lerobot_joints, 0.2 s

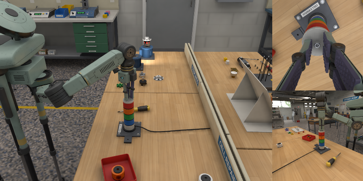R joints 57 111 -69 88 -68 110 -110, 715 -78 221, 0 0 -100, 52 86 0, 19. Torso joints 573. Base. Camera 838 -1132 848, -7 87 -49, 100 7 -2
{"j1.pos": 57.1, "j2.pos": 110.9, "j3.pos": -69.3, "j4.pos": 87.9, "j5.pos": -68.3, "j6.pos": 110.1, "j7.pos": -110.3, "grip.pos": 16, "t1.pos": 572.9, "forward.pos": 0.0, "left.pos": 0.0, "turn_left.pos": 0.0}

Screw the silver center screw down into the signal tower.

{"j1.pos": 56.6, "j2.pos": 109.9, "j3.pos": -68.4, "j4.pos": 87.9, "j5.pos": -69.3, "j6.pos": 111.1, "j7.pos": -134.9, "grip.pos": 16, "t1.pos": 572.9, "forward.pos": 0.1, "left.pos": -0.1, "turn_left.pos": 0.0}
